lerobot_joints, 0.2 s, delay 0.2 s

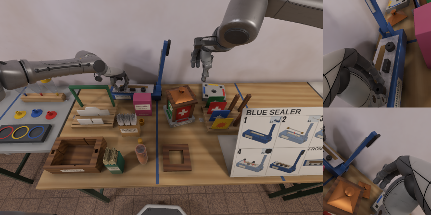R joints 85 61 -65 113 -111 76 -117, 583 -115 324, 0 0 -100, 98 19 0, 64, tips 12 11 134, 26 91 135, 7 91 136, -11 43 71. L joints 67 56 -81 84 96 -35 -18, 734 251 84, 0 1 -100, -61 79 1, 18, tips 16 -34 134, 26 -67 135, 6 -69 135, -11 -45 61. Torso joints 761. Base. Head 2 50. Camera 132 2 654, 64 3 -77, 4 -100 0
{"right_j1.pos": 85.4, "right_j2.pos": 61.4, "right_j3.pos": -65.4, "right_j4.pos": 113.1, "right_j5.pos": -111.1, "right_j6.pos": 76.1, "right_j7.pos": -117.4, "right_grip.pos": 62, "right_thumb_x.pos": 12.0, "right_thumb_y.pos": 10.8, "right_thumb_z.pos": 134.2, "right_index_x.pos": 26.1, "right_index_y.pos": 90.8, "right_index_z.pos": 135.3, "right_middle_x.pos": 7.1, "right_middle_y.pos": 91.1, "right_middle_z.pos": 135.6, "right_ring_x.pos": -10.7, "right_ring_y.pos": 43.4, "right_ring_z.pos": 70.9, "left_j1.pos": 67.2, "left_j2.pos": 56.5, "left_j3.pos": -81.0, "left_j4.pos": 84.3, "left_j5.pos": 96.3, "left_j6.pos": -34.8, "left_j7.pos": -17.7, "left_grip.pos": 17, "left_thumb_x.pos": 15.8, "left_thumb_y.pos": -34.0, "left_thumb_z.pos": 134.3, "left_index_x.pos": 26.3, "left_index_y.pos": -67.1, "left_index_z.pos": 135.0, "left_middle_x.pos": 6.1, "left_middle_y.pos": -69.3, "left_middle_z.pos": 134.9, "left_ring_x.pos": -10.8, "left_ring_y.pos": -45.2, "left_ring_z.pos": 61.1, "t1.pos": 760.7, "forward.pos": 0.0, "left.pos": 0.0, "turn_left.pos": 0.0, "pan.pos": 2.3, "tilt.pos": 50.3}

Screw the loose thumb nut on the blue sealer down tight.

{"right_j1.pos": 85.3, "right_j2.pos": 61.4, "right_j3.pos": -65.4, "right_j4.pos": 113.0, "right_j5.pos": -111.1, "right_j6.pos": 76.0, "right_j7.pos": -117.5, "right_grip.pos": 62, "right_thumb_x.pos": 11.6, "right_thumb_y.pos": 10.2, "right_thumb_z.pos": 134.1, "right_index_x.pos": 26.0, "right_index_y.pos": 90.9, "right_index_z.pos": 135.4, "right_middle_x.pos": 7.1, "right_middle_y.pos": 91.3, "right_middle_z.pos": 135.6, "right_ring_x.pos": -10.7, "right_ring_y.pos": 43.3, "right_ring_z.pos": 70.3, "left_j1.pos": 65.9, "left_j2.pos": 43.3, "left_j3.pos": -63.4, "left_j4.pos": 55.6, "left_j5.pos": 115.4, "left_j6.pos": -70.5, "left_j7.pos": -75.6, "left_grip.pos": 3, "left_thumb_x.pos": 15.9, "left_thumb_y.pos": -44.4, "left_thumb_z.pos": 131.2, "left_index_x.pos": 25.5, "left_index_y.pos": -63.5, "left_index_z.pos": 134.1, "left_middle_x.pos": 6.2, "left_middle_y.pos": -63.7, "left_middle_z.pos": 133.0, "left_ring_x.pos": -10.8, "left_ring_y.pos": -45.4, "left_ring_z.pos": 60.8, "t1.pos": 760.9, "forward.pos": 0.0, "left.pos": 0.1, "turn_left.pos": 0.0, "pan.pos": 2.4, "tilt.pos": 50.3}
